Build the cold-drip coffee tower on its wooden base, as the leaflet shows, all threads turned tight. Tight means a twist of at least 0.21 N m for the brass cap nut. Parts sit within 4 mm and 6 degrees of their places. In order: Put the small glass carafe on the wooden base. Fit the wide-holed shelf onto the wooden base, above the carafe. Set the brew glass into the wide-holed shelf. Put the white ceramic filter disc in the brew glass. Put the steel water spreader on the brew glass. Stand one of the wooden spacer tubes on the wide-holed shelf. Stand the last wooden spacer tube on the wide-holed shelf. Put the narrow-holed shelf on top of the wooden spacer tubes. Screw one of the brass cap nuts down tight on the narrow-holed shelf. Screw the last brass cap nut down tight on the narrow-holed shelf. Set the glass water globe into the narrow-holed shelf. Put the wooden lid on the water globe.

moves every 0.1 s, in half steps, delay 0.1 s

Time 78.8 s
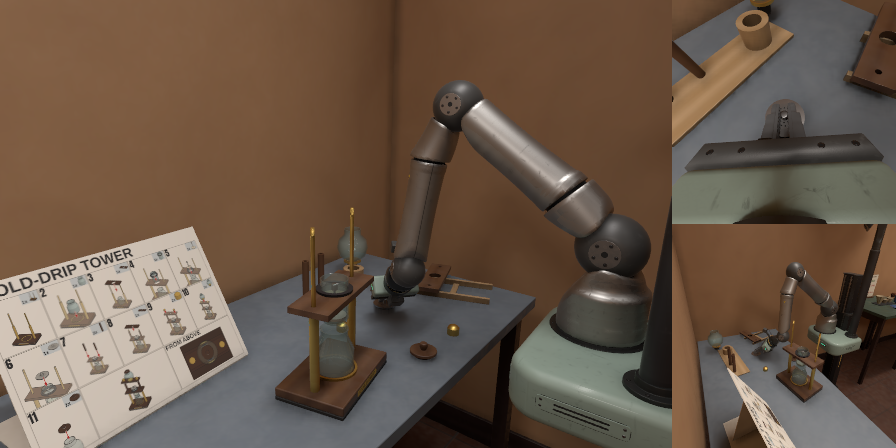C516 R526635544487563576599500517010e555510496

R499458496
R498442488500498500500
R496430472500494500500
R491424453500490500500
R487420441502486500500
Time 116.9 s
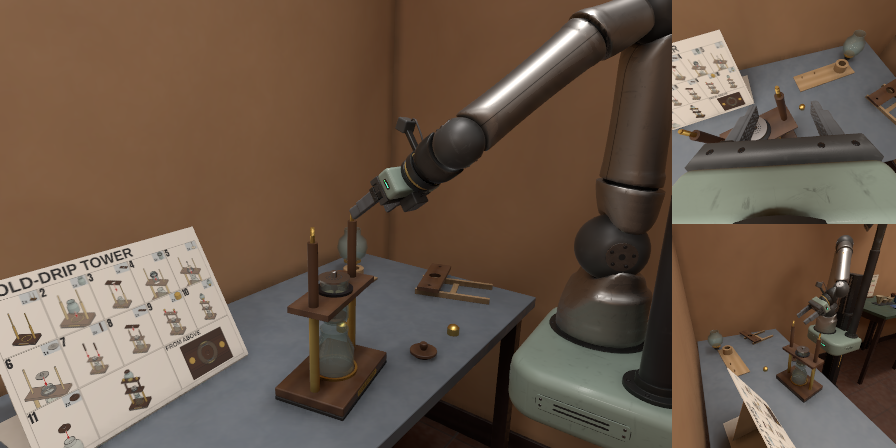C516 R512556471450560563579501562076e617473444

R551500595500534500500
R551512595500534500500
R549526592500534498500
R548538588500532498500
R545548582500530500500
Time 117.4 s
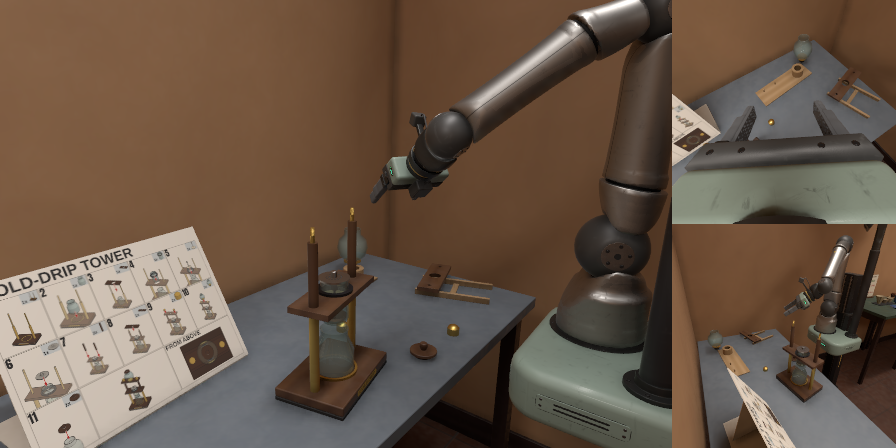C516 R526557498473561574594501533084e617473445

R542556576500528500503
R539566571500526500500
R539572567500526500500
R536574563498524500500
R534576560498522500500
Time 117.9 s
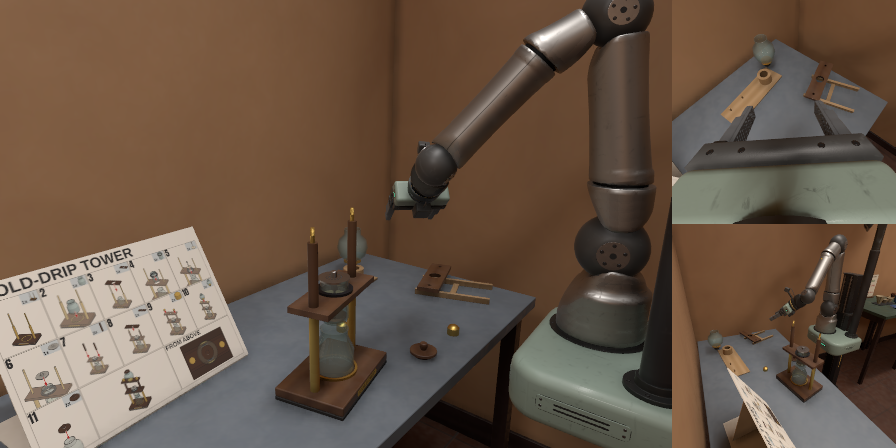C516 R537574519494562579600501507087e602474453

R536578559500522500500
R533580558500522498500
R533578558500522500500
R534578560500522500500
R534578560498522500500
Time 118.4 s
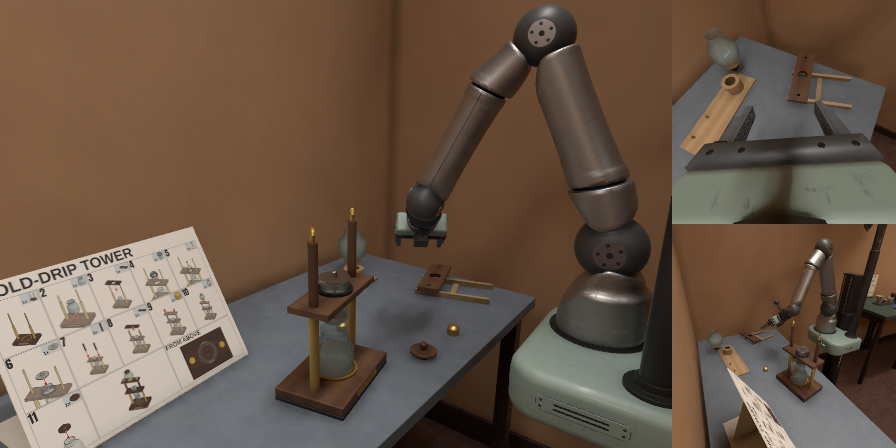C516 R547596536511562577599500485087e581482469

R531576558498522500500
R530572552500520500500
R527566546500518500500
R522548535500514500500
R514530522500508500500
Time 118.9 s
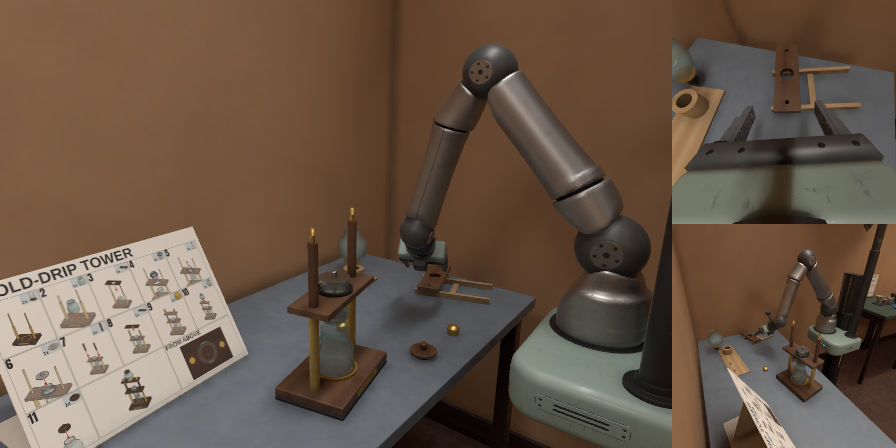C516 R555617551527563573594500465087e565496486

R505514509500504500500
hold
R500498500
hold
hold
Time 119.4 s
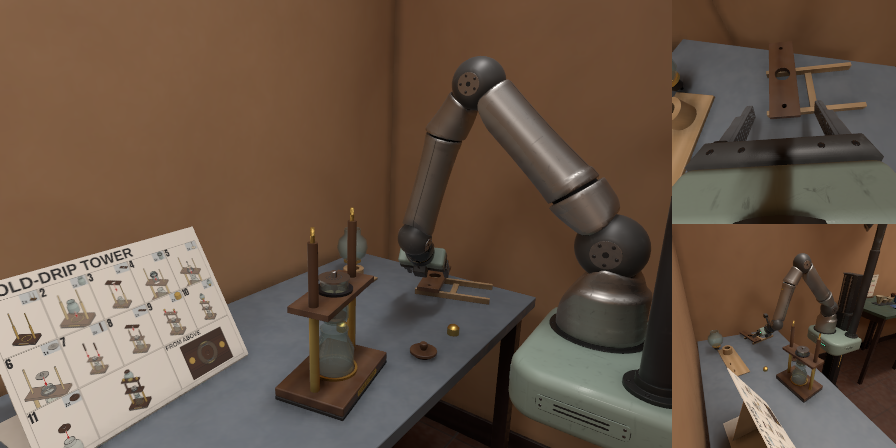C516 R557621554530563572592500461087e563499489

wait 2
R503510508
R506520515
R510534527
R513544534
R514548536
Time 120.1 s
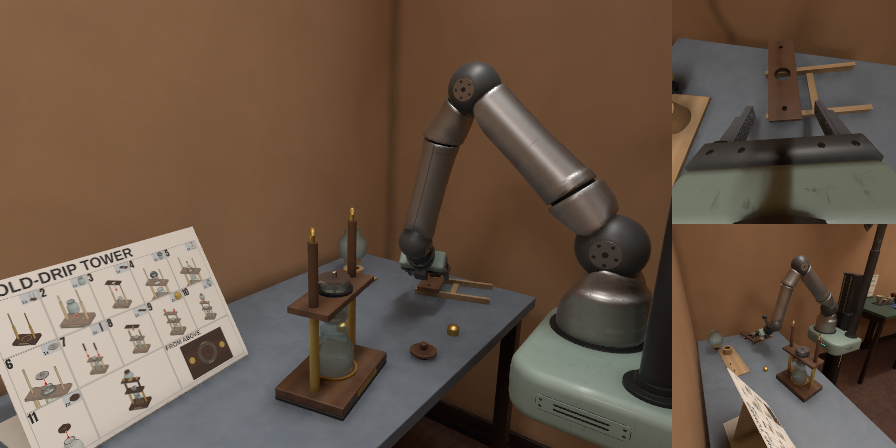C516 R558625557530563572592500461087e561503493

R513542532
R510532525
R506522515
R503510508
hold
